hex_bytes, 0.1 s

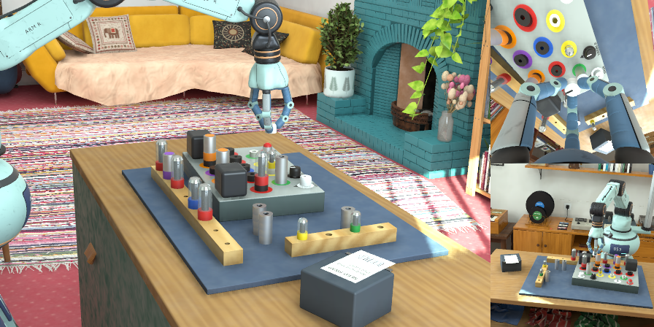R 65 449 1692, 7 100 6, 77 -2 -64, 22, tips 0 -18 146, 16 9 146, -18 10 146. Base. Camera 646, 0 31 95, 100 -1 0

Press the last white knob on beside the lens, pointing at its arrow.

8F575C817800800800F3E800800800800800800800800800800800800
